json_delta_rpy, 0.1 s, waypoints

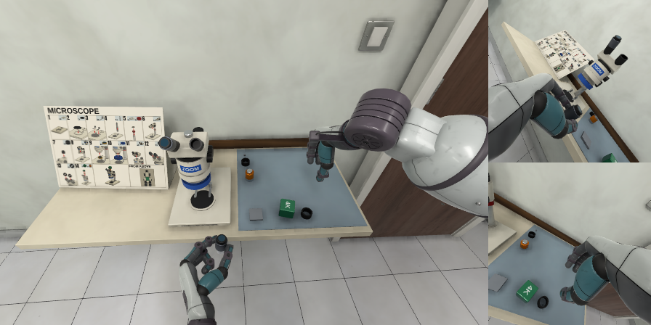R 650 -238 939, 0 1 -100, 100 -10 -1, 48, tips 21 24 153, 34 92 155, 9 92 154. L 491 45 814, 82 -55 -17, -55 -83 0, 12, tips 22 -36 153, 24 -81 155, 9 -55 79. Base. Head -3 43. Camera 232 -4 1354, 73 -4 -68, -5 -100 0

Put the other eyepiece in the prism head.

{"right": {"position": {"x": 8.4, "y": 38.2, "z": -0.4}, "rotation": {"roll": -0.6, "pitch": -0.2, "yaw": -8.4}, "grip": 0.41, "thumb": {"thumb_x": 0.2, "thumb_y": 0.2, "thumb_z": 0.0}, "index": {"index_x": 0.0, "index_y": -0.3, "index_z": 0.0}, "middle": {"middle_x": -0.5, "middle_y": 0.7, "middle_z": 0.0}}, "left": {"position": {"x": 44.0, "y": -40.8, "z": 13.2}, "rotation": {"roll": -2.5, "pitch": -3.1, "yaw": -0.8}, "grip": 0.00, "thumb": {"thumb_x": 3.2, "thumb_y": -21.0, "thumb_z": -6.1}, "index": {"index_x": 2.6, "index_y": 18.9, "index_z": -5.9}, "middle": {"middle_x": 0.0, "middle_y": 0.0, "middle_z": -0.1}}, "base": {"forward": -0.1, "left": 0.0, "turn_left": 0.0}, "head": {"pan": 0.2, "tilt": 0.1}}
